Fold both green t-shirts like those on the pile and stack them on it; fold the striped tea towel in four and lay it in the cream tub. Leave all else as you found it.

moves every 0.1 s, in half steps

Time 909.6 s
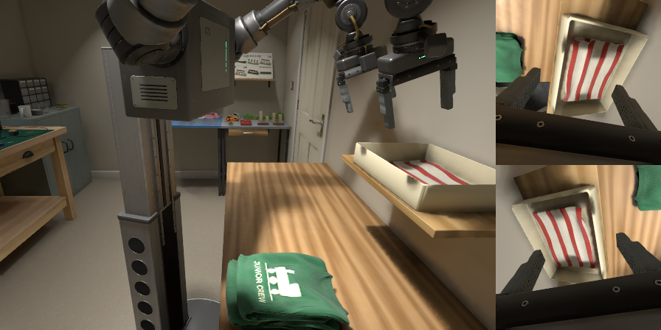C519 R582518383533594509406534495107e515441337 L579518431534594493594466506107e556432492

R420514457497502518500 L416512529499500518500
R424518458495500518500 L422518530499500518500
R430520456495500518500 L426520530501500518500
R432522454495500518500 L430522530501500518500e507504522
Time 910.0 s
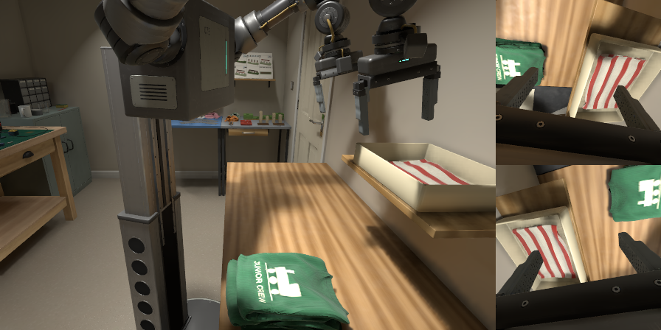C519 R568521375523597507403523494108e508441331 L565521437524597493597476506108e558432498

R433524452495500518500 L430524530499500518500e507506520
R431528452495500516500 L432526530499500516500
R433530452495500516500 L432530530499500516500
R437536450495500516500 L436534530499500516500
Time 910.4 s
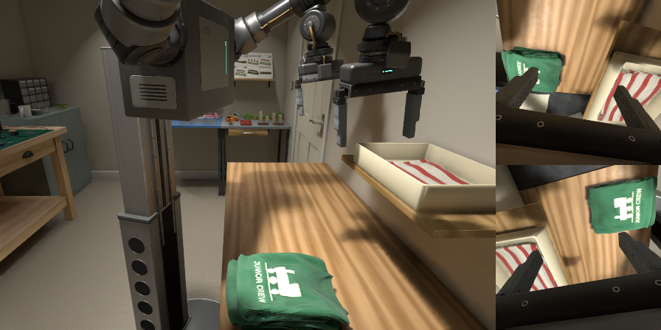C519 R556527366513599504401513494108e503442324 L552526442514599492599486506108e560434501

R441540449495500516500 L440540531499500516500
R443544449495502516500e474518468 L444544531499500516500
R443544449497502514500e475518475 L446546531499500516500
R445544451497500514500 L448544531499500516500
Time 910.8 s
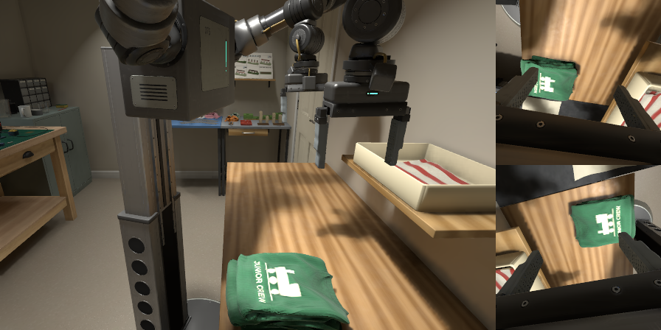C519 R546534357505600501400505494108e498446319 L543534447505599491600495506108e564440504

R464530468497500510500 L465530522
R483514485
hold
hold
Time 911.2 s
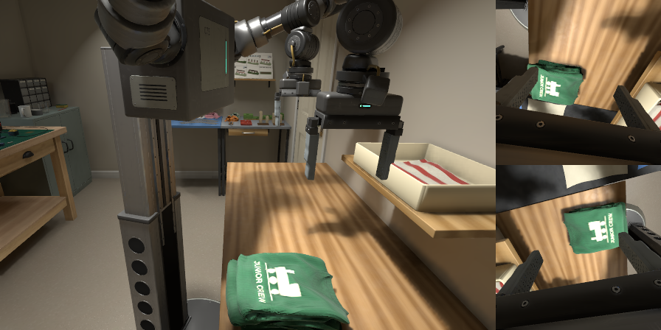C519 R541538353500600500400500494108e496448317 L538537450501600491600499506108e565443505

hold
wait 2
R502500500 L502500500
hold
R504500502
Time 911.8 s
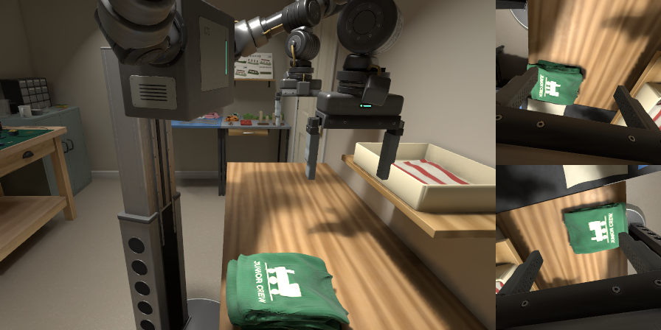C519 R542538353500600500400500494108e496448317 L538537450501600491600499506108e566443505

hold
hold
hold
hold
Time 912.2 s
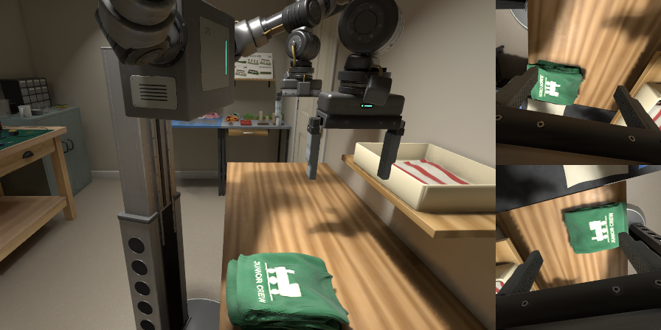C519 R542538353500600500400500494108e497448317 L539537450501600491600500506108e566443505

hold
L500500500
hold
hold
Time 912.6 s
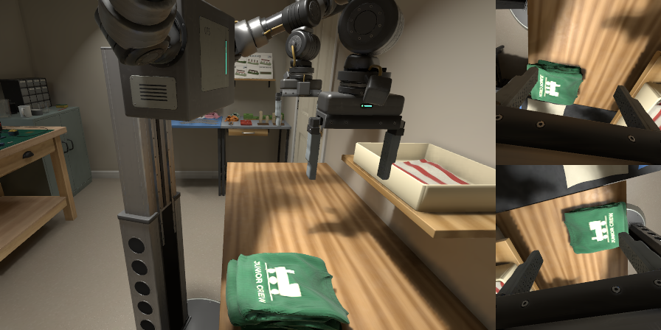C519 R542538353500600500400500494108e497448317 L539537450501600491600500506108e566443505

hold
hold
hold
hold
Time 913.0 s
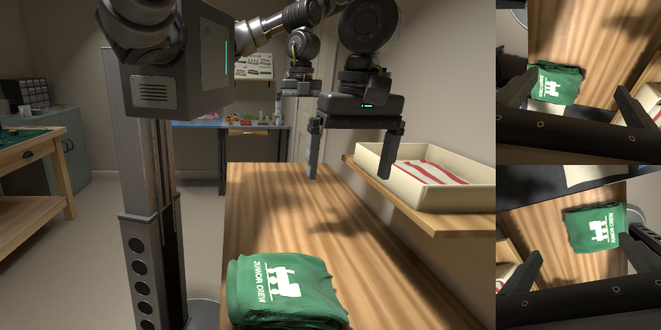C519 R542538353500600500400500494108e497448317 L539538450501600491600500506108e566444505

done
